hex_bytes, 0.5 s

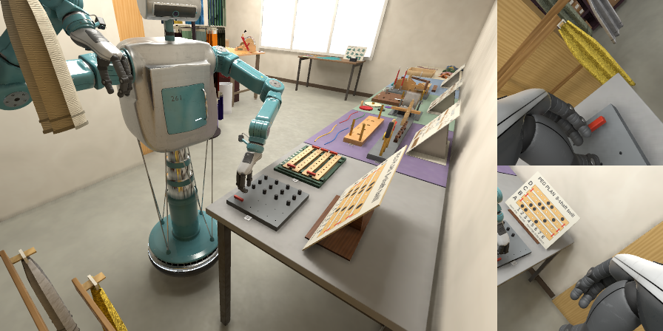R -328 163 638, 0 100 0, 88 0 -48, 33, tips 15 23 124, 24 71 125, 6 70 125. L 13 545 778, 10 99 3, 45 -7 89, 22, tips 15 -28 124, 24 -65 125, 7 -65 125. Base. Camera 595, 2 50 86, 100 -4 0

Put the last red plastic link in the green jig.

800800800800800800A8C8008008008008008008008008008856467E98E58D9A08C49800800800800800800800800800800800800
